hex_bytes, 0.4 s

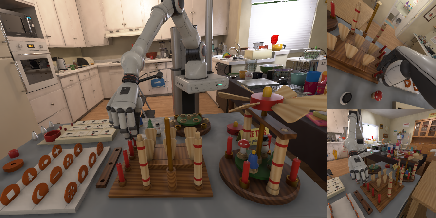R -136 299 552, -1 100 -5, -19 -5 -98, 8, tips 21 51 176, 33 81 178, 9 78 178, -14 57 94, -30 56 84. Base. Camera 371, -3 35 94, 100 8 0

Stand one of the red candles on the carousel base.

800800800800800800FFF8028027FF8027DB7FE8028037FF800800800800800800800800800
